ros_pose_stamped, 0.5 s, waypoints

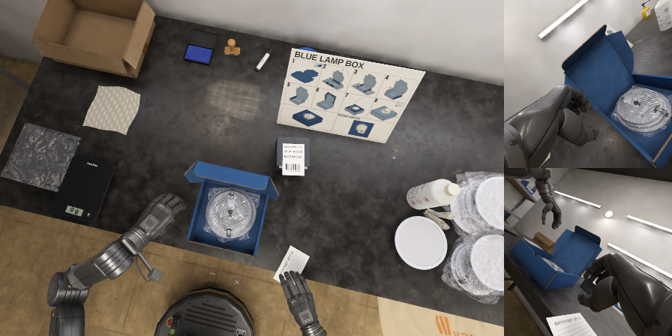R 465 -241 96, 65 47 -59, 48 36 80, 30, tips 15 24 124, 21 69 125, 4 69 125, -13 69 121, -27 72 109. L 586 126 195, 31 -15 -94, -87 35 -34, 40, tips 15 -19 124, 21 -74 126, 4 -74 126, -13 -75 121, -28 -77 109. Base. Camera 564 -107 1113, 22 5 -97, 23 -97 0
right_pose: {position: {x: 0.4652, y: -0.2412, z: 0.0961}, orientation: {x: 0.402, y: 0.797, z: 0.399, w: 0.208}}
right_gripper: {position: 0.0302}
right_thumb: {thumb_x: 0.0149, thumb_y: 0.0242, thumb_z: 0.1244}
right_index: {index_x: 0.0213, index_y: 0.0693, index_z: 0.1253}
right_middle: {middle_x: 0.0042, middle_y: 0.0693, middle_z: 0.1252}
right_ring: {ring_x: -0.0128, ring_y: 0.0694, ring_z: 0.1212}
right_little: {little_x: -0.0270, little_y: 0.0720, little_z: 0.1092}
left_pose: {position: {x: 0.5860, y: 0.1257, z: 0.1952}, orientation: {x: -0.549, y: 0.817, z: -0.150, w: 0.089}}
left_gripper: {position: 0.0397}
left_thumb: {thumb_x: 0.0150, thumb_y: -0.0194, thumb_z: 0.1241}
left_index: {index_x: 0.0213, index_y: -0.0740, index_z: 0.1255}
left_middle: {middle_x: 0.0044, middle_y: -0.0741, middle_z: 0.1256}
left_ring: {ring_x: -0.0125, ring_y: -0.0750, ring_z: 0.1213}
left_little: {little_x: -0.0281, little_y: -0.0771, little_z: 0.1092}
base: {forward: 0.0000, left: 0.0000, turn_left: 0.000}

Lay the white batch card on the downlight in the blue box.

right_pose: {position: {x: 0.4019, y: -0.2965, z: 0.0190}, orientation: {x: 0.402, y: 0.708, z: 0.503, w: 0.291}}
right_gripper: {position: 0.0303}
right_thumb: {thumb_x: 0.0150, thumb_y: 0.0240, thumb_z: 0.1244}
right_middle: {middle_x: 0.0042, middle_y: 0.0694, middle_z: 0.1252}
right_little: {little_x: -0.0271, little_y: 0.0722, little_z: 0.1092}
left_pose: {position: {x: 0.6320, y: 0.1625, z: 0.2367}, orientation: {x: -0.608, y: 0.766, z: -0.178, w: 0.109}}
left_gripper: {position: 0.0398}
left_thumb: {thumb_x: 0.0151, thumb_y: -0.0193, thumb_z: 0.1242}
left_index: {index_x: 0.0213, index_y: -0.0741, index_z: 0.1255}
left_middle: {middle_x: 0.0044, middle_y: -0.0742, middle_z: 0.1256}
left_ring: {ring_x: -0.0125, ring_y: -0.0751, ring_z: 0.1212}
left_little: {little_x: -0.0280, little_y: -0.0765, little_z: 0.1091}
base: {forward: 0.0000, left: -0.0001, turn_left: 0.000}
